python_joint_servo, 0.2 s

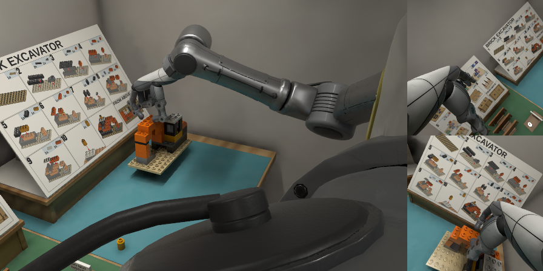R joints 36 38 -21 95 44 -73 22, 733 -277 145, 0 14 -99, 97 23 3, 14, tips 16 29 121, 18 69 122, 7 49 67, -11 46 60. L joints 58 49 -32 129 53 -110 67, 607 185 370, 0 0 -100, -100 0 0, 104, tips 9 10 133, 25 -112 135, 6 -113 135, -11 -113 131. Torso joints 732. Base. Camera 87 282 581, 55 -67 -50, -77 -63 0
right.servo_j([0.620, 0.662, -0.375, 1.663, 0.763, -1.267, 0.377])
right.gripper.move(0.014)
right.move_thumb(0.016, 0.029, 0.121)
right.move_index(0.018, 0.069, 0.122)
right.move_middle(0.007, 0.049, 0.067)
right.move_ring(-0.011, 0.046, 0.060)
left.servo_j([1.020, 0.851, -0.566, 2.245, 0.927, -1.921, 1.178])
left.gripper.move(0.104)
left.move_thumb(0.009, 0.010, 0.133)
left.move_index(0.025, -0.112, 0.135)
left.move_middle(0.006, -0.113, 0.135)
left.move_ring(-0.011, -0.113, 0.131)
torso.move(0.732)
base.move(0.000, 0.000, 0.000)

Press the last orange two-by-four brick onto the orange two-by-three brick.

right.servo_j([0.620, 0.663, -0.376, 1.664, 0.762, -1.269, 0.378])
right.gripper.move(0.023)
right.move_thumb(0.014, 0.020, 0.130)
right.move_index(0.016, 0.082, 0.133)
right.move_middle(0.007, 0.048, 0.070)
